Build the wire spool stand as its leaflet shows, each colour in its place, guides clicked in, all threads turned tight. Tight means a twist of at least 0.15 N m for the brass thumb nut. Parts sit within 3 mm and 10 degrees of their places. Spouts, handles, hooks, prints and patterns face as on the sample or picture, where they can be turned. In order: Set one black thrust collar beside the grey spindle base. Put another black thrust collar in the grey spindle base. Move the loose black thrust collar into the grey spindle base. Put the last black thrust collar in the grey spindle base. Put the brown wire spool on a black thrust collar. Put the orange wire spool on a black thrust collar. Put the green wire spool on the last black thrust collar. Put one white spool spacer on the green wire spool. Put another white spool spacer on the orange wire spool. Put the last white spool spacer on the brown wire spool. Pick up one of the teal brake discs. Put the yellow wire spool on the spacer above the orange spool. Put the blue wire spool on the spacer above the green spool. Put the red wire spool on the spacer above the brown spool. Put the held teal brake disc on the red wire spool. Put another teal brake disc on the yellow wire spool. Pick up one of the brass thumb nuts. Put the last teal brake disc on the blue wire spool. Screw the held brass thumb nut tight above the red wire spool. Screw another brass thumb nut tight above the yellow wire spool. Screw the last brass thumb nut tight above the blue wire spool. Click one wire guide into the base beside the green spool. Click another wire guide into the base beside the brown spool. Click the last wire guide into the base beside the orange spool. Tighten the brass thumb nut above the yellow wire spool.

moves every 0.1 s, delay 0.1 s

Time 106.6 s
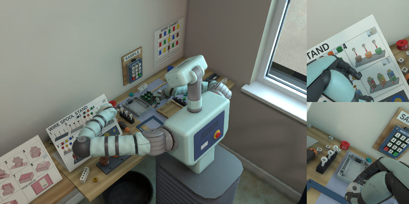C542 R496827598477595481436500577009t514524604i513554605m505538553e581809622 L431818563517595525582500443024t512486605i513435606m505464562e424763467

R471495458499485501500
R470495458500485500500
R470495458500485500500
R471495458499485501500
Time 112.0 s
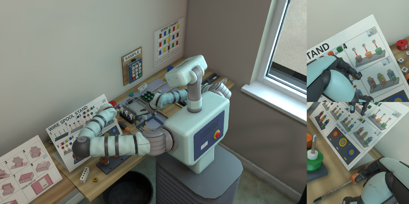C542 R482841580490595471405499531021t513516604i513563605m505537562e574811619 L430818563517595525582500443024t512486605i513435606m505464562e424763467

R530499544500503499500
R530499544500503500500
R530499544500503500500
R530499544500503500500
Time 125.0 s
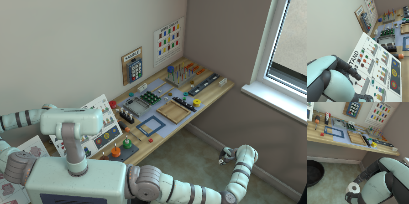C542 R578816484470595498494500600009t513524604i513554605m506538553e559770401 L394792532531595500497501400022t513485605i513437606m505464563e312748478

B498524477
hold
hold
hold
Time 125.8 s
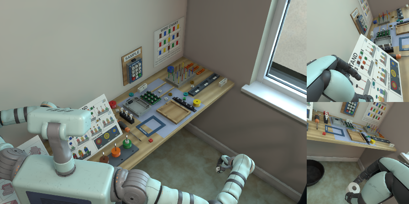C542 R576817479469595499498500600009t513524604i513554605m506538553e552770396 L394792534531595499493501400022t513485605i513437606m505464563e309748483

hold
hold
hold
hold
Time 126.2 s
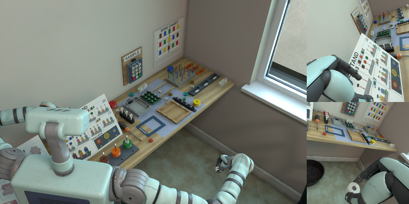C542 R577817479469595499498500600009t513524604i513554605m506538553e552770396 L395792534531595498493501400022t513485605i513437606m505464563e310748483

L499499498501503500500
L501500499501508502500e501494502
L505501499502513503500e504491504
Rt501508499i501490497 L508501499505519504500e503489503
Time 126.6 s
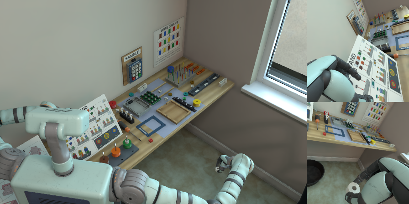C542 R577817479469595499498500600009t513524604i513554605m506538553e552770396 L396793533528596497482502402022t513485605i513437606m505464563e310746484

L508501499507524505500e503483503
L507500500510527506500e503479503
L506497502513530506500e503478502
L503494506517531506500e503476501
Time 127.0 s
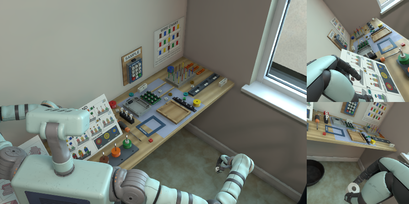C542 R577817479469595499498500600010t513523605i513553605m506538553e552770396 L399793534518598502443512418022t513485605i513437606m505464563e311738485

Re500501501 L499491509521531505500e503474499
L496488513524530505500e502474497
L493482517528528504500e502476496
L490479518530525503500e501476494
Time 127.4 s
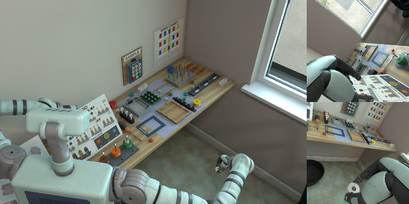C542 R577817479469595499498500600010t513523605i513553605m506538553e552770396 L398788541517594530413529460022t513485605i513437606m505464563e312727484

L487476519532521503500
L485474519532517503500e500480492
L484472517530513503500e500482492
Rt501510497i502491497 L483473515527509502500e499485492
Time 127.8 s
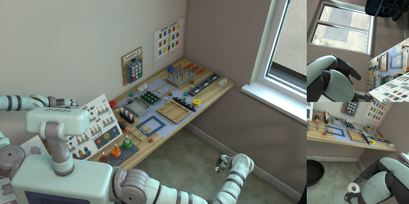C542 R577817479469595499498500600010t513523605i513553605m506538553e552770396 L392777551526572565406534500022t513485605i513437606m505464563e312718480

L485476512523507502500e500488494
L488481509518504502500e500493496
L491487505512502501500e499495496
L495492502506501500500e500497498
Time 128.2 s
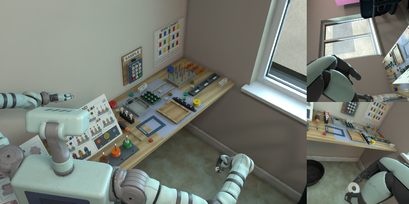C542 R577817479469595499498500600009t513524604i514553605m506538553e552770396 L387768556530552580406529516022t513485605i513437606m505464563e312713477

L498497500
hold
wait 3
L498499498
hold
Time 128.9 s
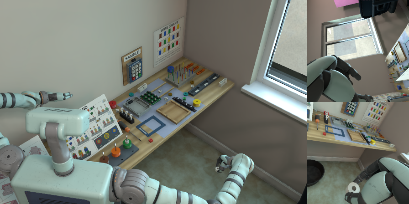C542 R577817479469595499498500600009t513524604i514553605m506538553e552770396 L387767556530551581406529517022t513485605i513437606m505464563e312713477

hold
L499499499501500500500
hold
Lt500499500i500501500
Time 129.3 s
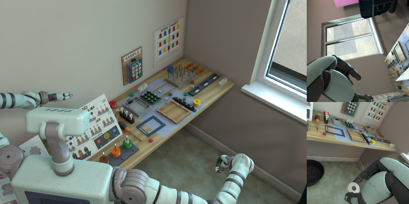C542 R577817479469595499498500600009t513524604i514553605m506538553e552770396 L387768556530551581406529517022t513485605i513437606m505464563e311714477

R495498501 L497500502500499500500
R488499504 L494503507500497500500
R478499508 L489510513500495501500e499511505
R468499512 L483518517500494502500e499515507
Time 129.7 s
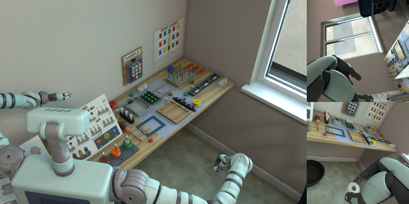C542 R573817480469595499498500600009t513524604i514553605m506538553e552770395 L385769558527551582405528514021t513484605i513437606m505464563e311716478

R460500515 L478527517498492503500
R455501517 L476535514495491504500
R453501518 L476539510494492504500
R453500519 L477541505493492504500
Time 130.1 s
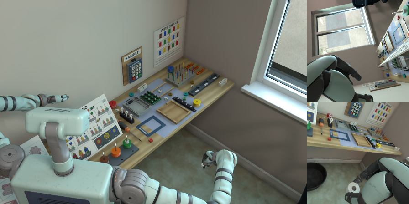C542 R555818487470595499498500600009t513524604i514553605m506538553e552771395 L376783566515556581403524501021t513484605i513437606m505464563e312723482

R453500519 L478542501492492504500e503515508
R453500518 L479542499492493504500e505514509
R453500518 L480542497492494504500e505515509
R453501519 L480543495492493504500e504517508
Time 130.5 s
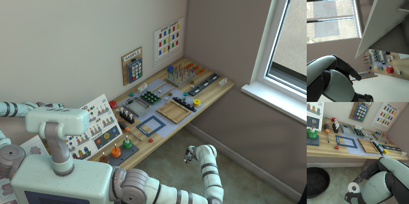C542 R535819496470595499498500600009t513524604i514553605m506538553e552773401 L366803566503566575402517488021t513484605i513437606m505464563e313730485

R453501519 L482543494492493503500e506516508
R453501519 L483543493492494503500
R453500518e490521528 L484539493492495503500
R453500518e486524529 L485536492493495503500
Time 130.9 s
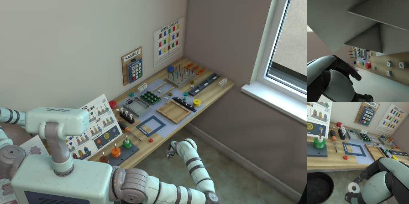C542 R514820505469595499498500600009t513524604i514553605m506538553e549780413 L358823564493575566403511477021t513484605i513437606m505464563e316737489

R454500518 L487533492494495502500
R454500518 L488529493494496502500
R454501518t502509498i500492498 L490527493495496502500
R454501518 L491524494495496501500
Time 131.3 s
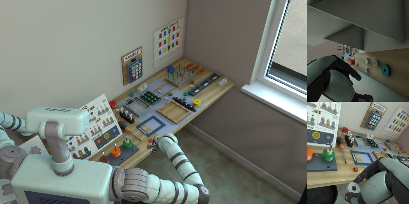C542 R493821513469595499498500600009t513524604i514553605m506538553e541789427 L352838561486580558405505470021t513484605i513437606m505464563e318745491

R454501518 L493522494496497501500
R454501518 L493520494497498502500e502516500
R454501518 L494518495497498501500e502516500
R454500518 L495516496497498500500
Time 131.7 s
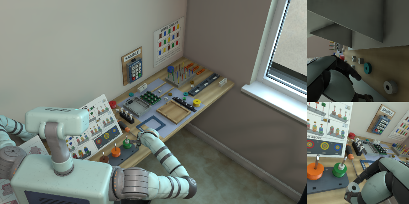C542 R472823522469595499498500600009t514524604i513554605m506538553e528796442 L349849558482583552406501466021t513484605i513437606m505464563e319752491

R455500518 L497512497498499500500
R457501517 L498509497499499501500
R464504513 L500504497
R473508509 L501500498
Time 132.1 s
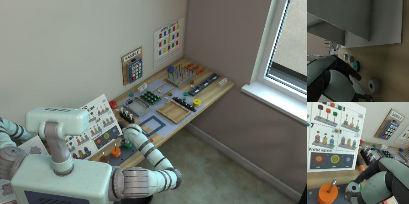C542 R453824530469595499498500600009t514524604i513554605m506538553e514798454 L347855557481585549407500464021t513484605i513437606m505464563e320755491

R485510505 L501498498500500500500
R495510501t500508498i502490497
R500506499
hold
